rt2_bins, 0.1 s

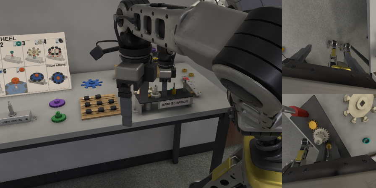R 349 -201 72, 0 0 -100, 23 -97 0, 16. L 316 251 256, 0 0 -100, 0 -100 0, 110. Base. Camera 153 705 542, 28 -84 -46, -95 -32 0

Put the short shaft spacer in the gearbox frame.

0 128 128 128 127 128 128 190 128 128 128 128 128 128 0 128 128 128
